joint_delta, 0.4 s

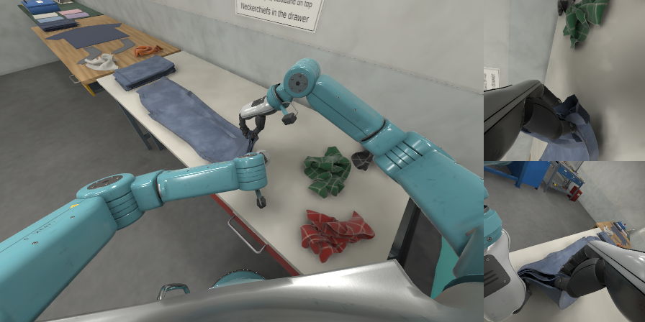R joints 65 32 -52 97 71 -75 -9, 521 -96 1015, 0 0 -100, 50 87 0, 0, tips 17 45 122, 19 58 126, 4 53 123. L joints 62 2 -84 96 11 -83 26, 466 -83 920, 43 33 -84, -60 80 1, 0, tips 15 -34 125, 21 -49 125, 2 -47 125. Torso joints 341. Base. Head -8 52. Camera 132 -10 1390, 61 -9 -79, -14 -99 0

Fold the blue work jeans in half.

R501515511476520502464500t502522489i500478490m501494497 L532583566570666582393501t504467485i497522489m503510494 B500500500
